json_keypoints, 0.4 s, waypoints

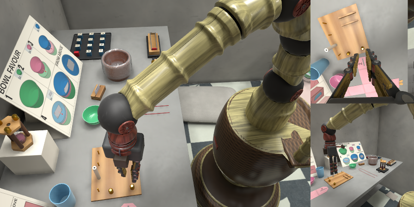R 574 260 125, 1 0 -100, -98 20 -1, 20. Camera 520 569 801, -5 -64 -77, -100 8 0
{"arm": {"points": [573.3, 260.5, 244.9, 593.8, 256.4, 125.0, 554.2, 264.5, 124.7]}}

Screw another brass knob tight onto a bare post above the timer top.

{"arm": {"points": [574.4, 262.7, 151.5, 594.0, 258.6, 31.5, 554.4, 266.0, 31.6]}}
